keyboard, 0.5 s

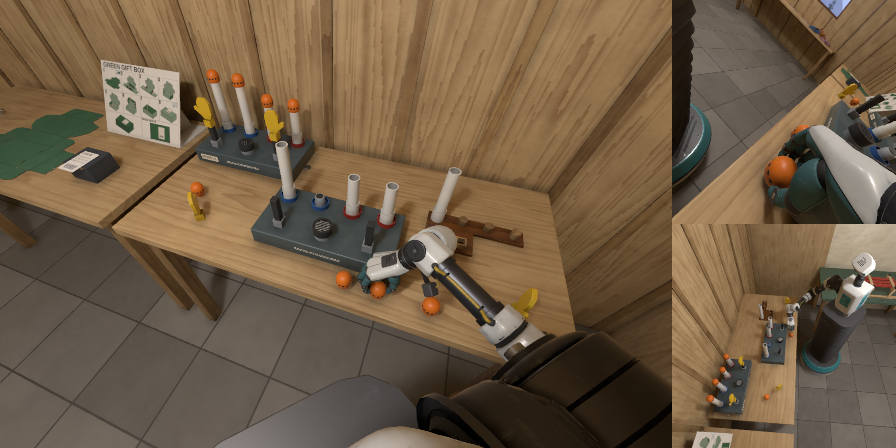R 112 688 376, 0 100 0, -100 0 9, 39, tips 15 19 124, 21 73 126, 4 73 125, -13 67 122, -27 70 109. Base. Head -25 48. Camera 721, 0 75 66, 100 0 0

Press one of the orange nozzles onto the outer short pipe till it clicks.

> d2 r43 w3 e7 x16 thumb 0 1 -1 index 0 -3 0 middle 1 -4 -1 ring 0 -1 0 little 0 -1 0
